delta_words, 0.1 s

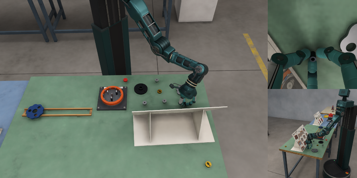R 262 1041 742, 0 100 0, 77 0 63, 14, tips 0 -13 153, 15 9 153, -13 7 153. Base. Camera 1859, -3 77 64, 100 4 0

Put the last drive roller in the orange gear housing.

R right 0 close 14t500506500i496498500m506497500 B500500500
